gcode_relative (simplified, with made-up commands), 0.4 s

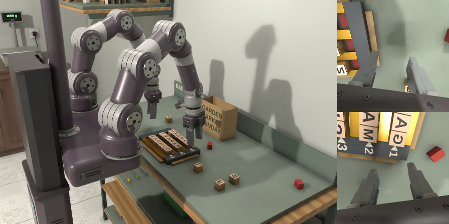R 439 -64 906, 9 -2 -100, 93 36 8, 52. L 402 244 911, -1 0 -100, 24 97 0, 52. Base. Camera -261 -966 1526, 49 78 -40, 85 -53 2

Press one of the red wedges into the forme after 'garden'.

T1 G91 G1 X55.3 Y-99.2 Z0.2 A-4.4 B-2.5 C14.2 S51.8
T2 G91 G1 X53.4 Y-61.3 Z-3.1 A-0.3 B0.3 C-7.9 S51.8
